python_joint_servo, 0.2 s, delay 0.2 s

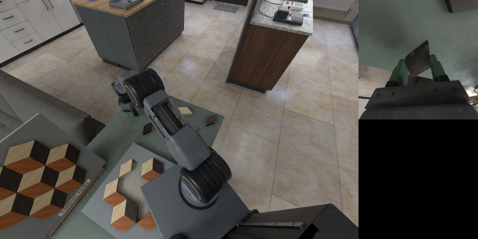R joints -7 58 73 0 49 -52, 619 72 905, 0 0 -100, -86 51 0, 51. Torso joints 583. Base. Camera 1 128 1600, 48 -31 -82, -54 -84 0
arm.servo_j([-0.129, 1.007, 1.268, 0.000, 0.863, -0.906])
arm.gripper.move(0.051)
torso.move(0.583)
base.move(0.000, 0.000, 0.000)

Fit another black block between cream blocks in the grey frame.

arm.servo_j([-0.218, 0.763, 1.702, 0.001, 0.672, -0.675])
arm.gripper.move(0.048)
